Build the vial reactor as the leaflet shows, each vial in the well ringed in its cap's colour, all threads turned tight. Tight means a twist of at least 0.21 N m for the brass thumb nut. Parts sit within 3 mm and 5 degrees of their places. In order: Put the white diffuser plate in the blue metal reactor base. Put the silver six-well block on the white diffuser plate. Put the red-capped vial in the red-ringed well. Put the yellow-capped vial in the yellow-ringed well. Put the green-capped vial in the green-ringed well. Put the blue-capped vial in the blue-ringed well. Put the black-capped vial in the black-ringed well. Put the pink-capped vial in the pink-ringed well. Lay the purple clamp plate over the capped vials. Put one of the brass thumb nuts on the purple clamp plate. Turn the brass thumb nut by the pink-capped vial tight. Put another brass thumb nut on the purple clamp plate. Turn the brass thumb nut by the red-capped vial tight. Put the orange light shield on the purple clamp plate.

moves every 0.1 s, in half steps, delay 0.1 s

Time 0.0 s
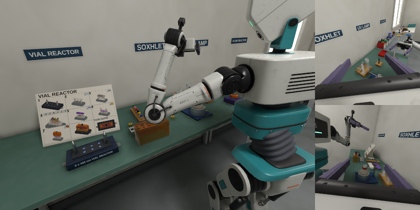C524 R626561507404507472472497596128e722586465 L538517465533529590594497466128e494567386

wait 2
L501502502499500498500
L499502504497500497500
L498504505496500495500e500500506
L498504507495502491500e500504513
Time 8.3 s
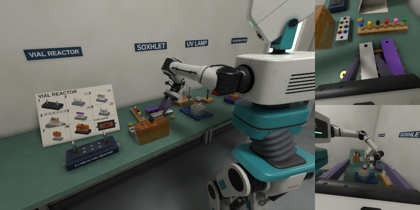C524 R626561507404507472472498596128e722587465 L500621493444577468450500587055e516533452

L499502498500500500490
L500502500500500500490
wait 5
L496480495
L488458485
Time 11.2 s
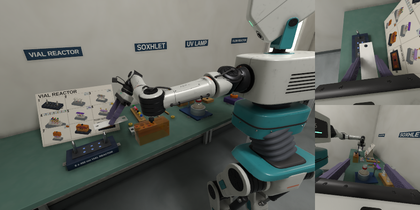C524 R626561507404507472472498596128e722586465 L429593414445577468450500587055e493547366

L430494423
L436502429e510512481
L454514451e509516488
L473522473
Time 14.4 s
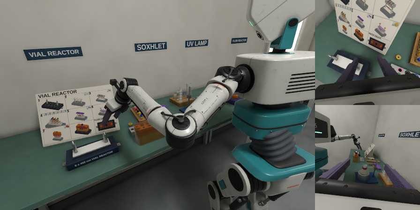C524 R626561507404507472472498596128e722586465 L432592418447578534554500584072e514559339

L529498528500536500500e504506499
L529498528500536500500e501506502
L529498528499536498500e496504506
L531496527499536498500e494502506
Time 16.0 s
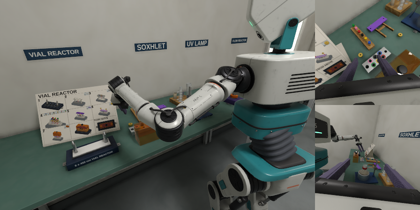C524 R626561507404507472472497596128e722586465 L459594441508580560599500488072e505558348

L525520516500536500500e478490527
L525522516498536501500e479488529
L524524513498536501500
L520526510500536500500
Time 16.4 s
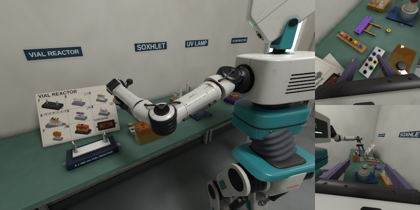C524 R626561507404507472472498596128e722587465 L465598445524580555592500461072e501556354

L518530508500536500500
L515530507498536501500
L514532503498536501500
L511532502501536502500
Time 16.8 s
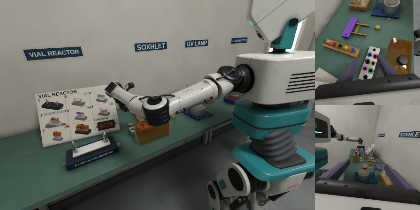C524 R626561507404507472472498596128e722586465 L470604447538580546577500436072e496552362

L508532499501536502500
L508530497498534501500
L506528498498530501500
L504526499501524502500
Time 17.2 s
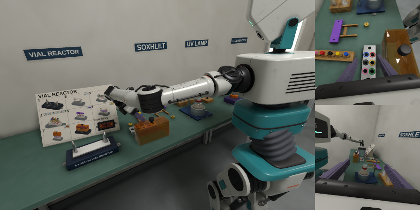C524 R626561507404507472472498596128e722586465 L472611447549581534557500418072e491545372

L501522497501518502500
L499514498500510500500
hold
hold
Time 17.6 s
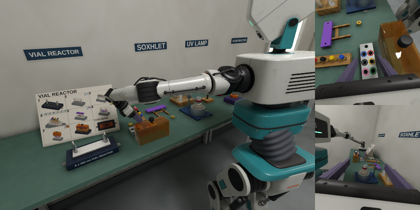C524 R626561507404507472472498596128e722586465 L472616447553581526545500411072e489541379

hold
L502510499
L501520497
L499524498
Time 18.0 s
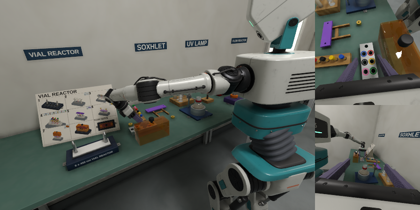C524 R626561507404507472472498596128e722586465 L472617446553581527545500411072e489541379

L500524500498500501460
L500518500498500501460
L500510500500500500460
hold
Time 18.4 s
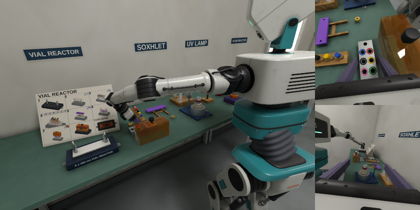C524 R626561507404507472472498596128e722586465 L472622446553581526545499411072e489540382

L500502500500500500490
L500502500500500500490
L500502500500500500490
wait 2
L501482502500494500500
L499458503500488500500
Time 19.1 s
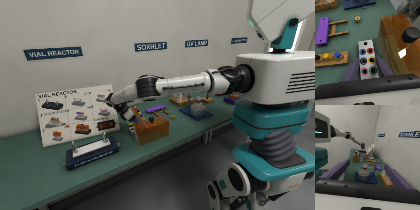C524 R626561507404507472472497596128e722586465 L472622446553581526545500411058e489540382

L500434506502480499500e512518445
L499422504502472499500e515516441
L494416502502466499500e521520439
L493410505502464499500e517522453
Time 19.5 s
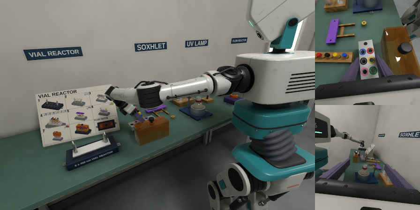C524 R626561507404507472472498596128e722586465 L472610447547582533558500418058e491544371

L496408506501464497500
L496410506501464497500
L495412504502464499500
L494410502502464499500
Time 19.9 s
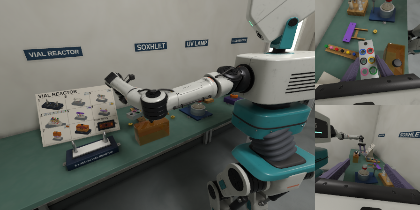C524 R626561507404507472472498596128e722586465 L470591448536581545578500438058e495547361

L494410500501464497500e507508489
L492412501501462497500e503508497
L489412500502462499500
L490412497502464499500
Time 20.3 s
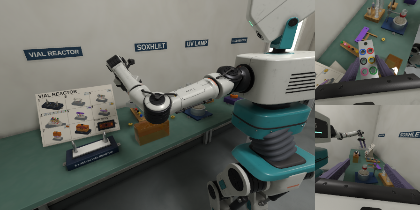C524 R626561507404507472472498596128e722586465 L469572448522581554593500463058e497549358

L488412496502464499500
L482414492500464500500
L471424479500464500500
L458438466502464499500e494498513
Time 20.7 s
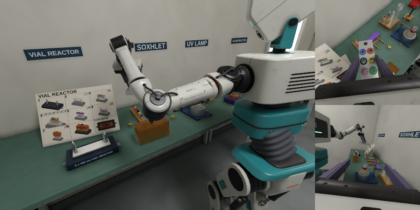C524 R626561507404507472472498596128e722586465 L466553446506581558600500490058e496546360

L446450456502464499500
L439458450502464499500
L438462446500462500500e501484496
L437462444501462502500e502474489
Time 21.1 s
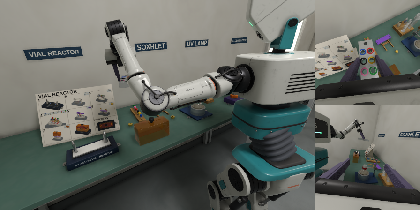C524 R626561507404507472472498596128e722586465 L454542437490581558598499518058e494544362

L438460446501464502500e501472491
Re498500501 L435460445501464502500e502470493
Re498500501 L437462444500462500500e502466495
L438462446501462502500e503462497
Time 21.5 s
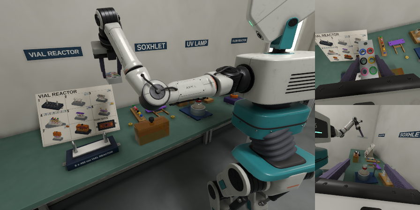C524 R626561507404507472472498596128e722586465 L440534425474581552589499546058e495538361

L438460446501464502500e505456496
L437460442501464502500e511450490
L438460441501462502500e515444488
L441460443501462502500e515444495
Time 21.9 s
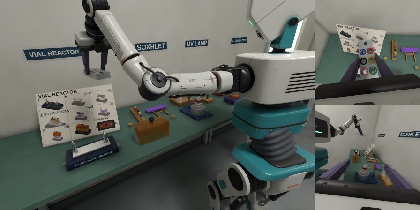C524 R626561507404507472472498596128e721587465 L426526413461581543573499569058e496528360

L445478448499464503500
L451506454499464504500
L466538465501464504500
L484562480501466502500
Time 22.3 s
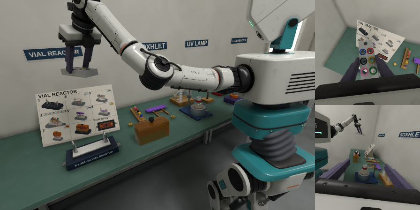C524 R626561507404507472472498596128e721587465 L414524401450581530550499586058e498521360

L493574488500466500500
L496580489499464498500
L498584490499464498500
L499584492500464500500
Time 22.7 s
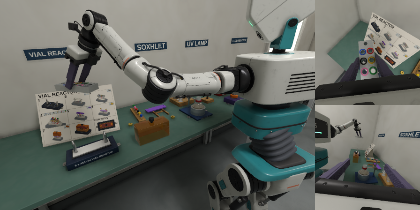C524 R626561507404507472472498596128e721587465 L411540398443581515525500597058e500529353

L501580491500464500500
L501580491502464499500
L501580491502462499500
L501580491500462500500e493510509
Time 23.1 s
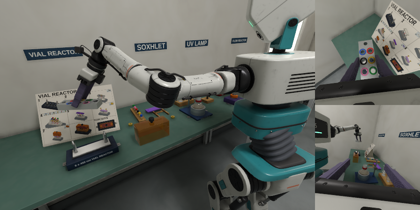C524 R626561507404507472472498596128e721587465 L410559396441581499497500600058e502531349

L502580495500464500500
L504580494500464500500
L504574492500466500500
L504564494500470500500
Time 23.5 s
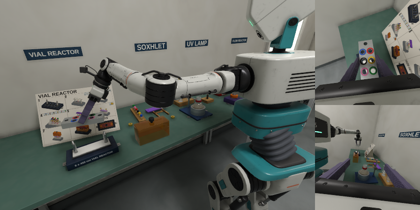C524 R626561507404507472472498596128e721586465 L410578394444581482469500595058e500532352

L505552496500476500500
L503542497500482500500
L502524499500490500500
L503506501
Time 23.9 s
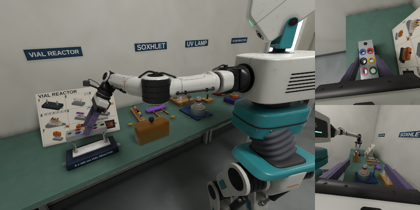C524 R626561507404507472472498596128e721586465 L411592393449581471451500587058e497532357

hold
hold
hold
hold
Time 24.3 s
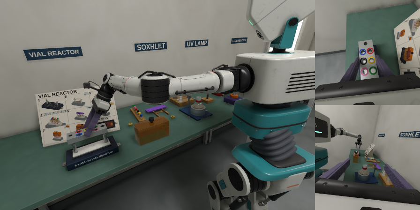C524 R626561507404507472472498596128e721586465 L411593393449581471450500587058e496533358

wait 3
L502502499501500502500
L502508499
L502514499
L500518500
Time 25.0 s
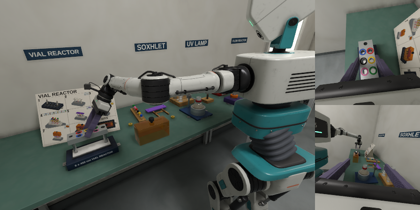C524 R626561507404507472472498596128e721586465 L411595393448581471450499587058e497532358

L500518500
L501516502e500508500
L503522501
L503530501
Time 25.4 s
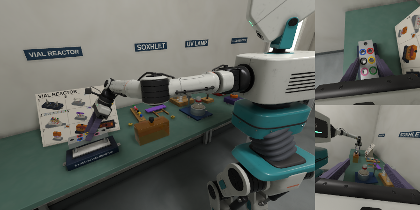C524 R626561507404507472472498596128e721586465 L411600393449581471450499587058e496533358

L502538499
L502538499
L503528501
L503518501
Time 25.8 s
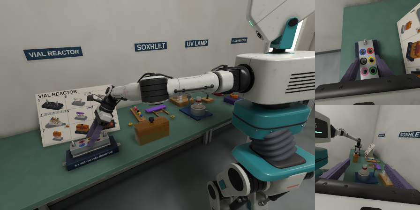C524 R626561507404507472472498596128e721587465 L411608393449581471450499587058e496534360

L502508499
hold
hold
L500500500500500500510
L500500500500500500509
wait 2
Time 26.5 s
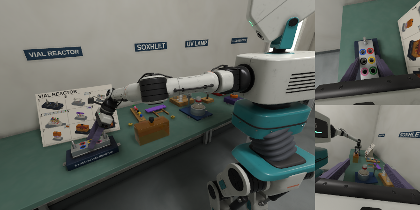C524 R626561507404507472472498596128e721587465 L411610393449581471450499587058e495534361

hold
hold
L500486500
L501464502500502500500
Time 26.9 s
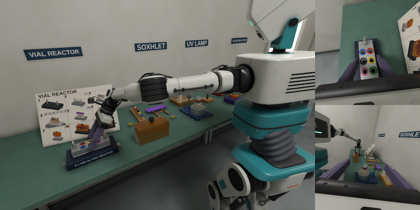C524 R626561507404507472472498596128e721587465 L411610393449581471450499587067e495534360

L507448521499512503500
L520444555499526503500
L530456583499534503460e504502492
L535474596499536503460e500506500
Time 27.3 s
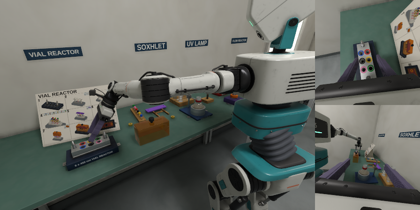C524 R626561507404507472472498596128e721587465 L413600399445580476459499591067e497532358

L536486604499538503460e492508513
L541496607498538501472
L541502607499538503500
L541504607501538502500
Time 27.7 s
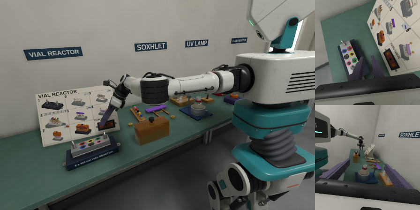C524 R626560507404507472472497596128e721586465 L421596421439579492486500599027e495534360

L541506607501538502500
L542508604501538502500
L543510606501538502500
L543510606501538504500
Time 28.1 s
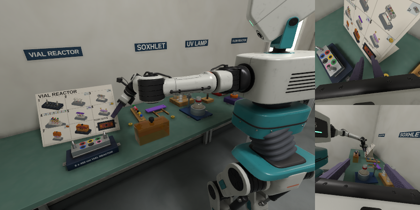C524 R626561507404507472472498596128e721586465 L430598445438578510516500599027e493535366

L543510606503538503500
L544510605503538501500
L544512605501538502500
L544516603501538502500
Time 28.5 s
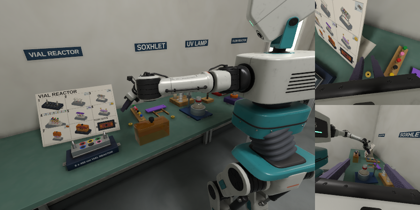C524 R626561507404507472472498596128e721586465 L440600468442576528543500590027e490537376

L543518601503538501500
L544520597503536501500
L537522578503530503500
L523524551503520501500
